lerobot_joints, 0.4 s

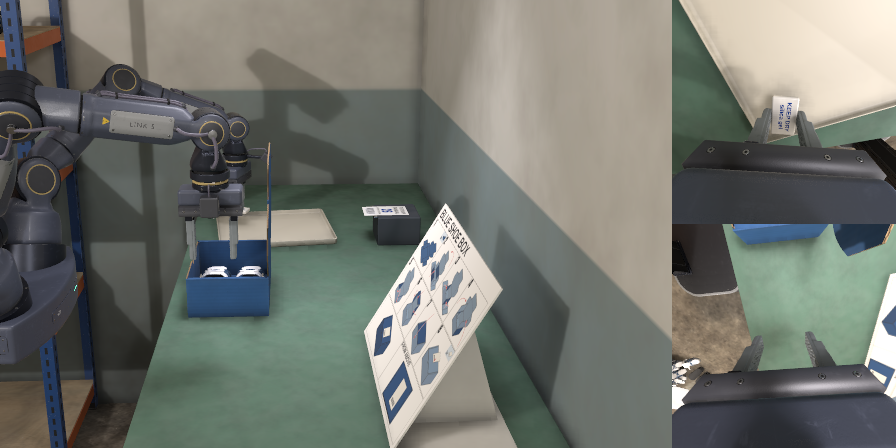R joints 15 28 24 78 -31 80 -76, 514 -267 1001, 0 0 -100, 100 -1 0, 60. L joints 40 43 19 64 -34 68 -35, 516 509 850, 0 0 -100, -32 -95 0, 36. Torso joints 460. Base. Camera 641 -1709 1517, 6 95 -31, 100 -6 0
{"right_j1.pos": 14.8, "right_j2.pos": 27.8, "right_j3.pos": 24.2, "right_j4.pos": 78.5, "right_j5.pos": -31.4, "right_j6.pos": 80.0, "right_j7.pos": -75.9, "right_grip.pos": 55, "left_j1.pos": 40.5, "left_j2.pos": 43.0, "left_j3.pos": 19.1, "left_j4.pos": 64.4, "left_j5.pos": -33.5, "left_j6.pos": 67.7, "left_j7.pos": -35.0, "left_grip.pos": 32, "t1.pos": 460.4, "forward.pos": 0.0, "left.pos": 0.0, "turn_left.pos": 0.0}

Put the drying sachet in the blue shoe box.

{"right_j1.pos": 14.8, "right_j2.pos": 27.8, "right_j3.pos": 24.2, "right_j4.pos": 78.4, "right_j5.pos": -31.4, "right_j6.pos": 80.0, "right_j7.pos": -75.9, "right_grip.pos": 55, "left_j1.pos": 33.7, "left_j2.pos": 35.4, "left_j3.pos": 23.8, "left_j4.pos": 78.1, "left_j5.pos": -35.8, "left_j6.pos": 67.6, "left_j7.pos": -33.6, "left_grip.pos": 28, "t1.pos": 460.0, "forward.pos": 0.0, "left.pos": 0.0, "turn_left.pos": 0.0}
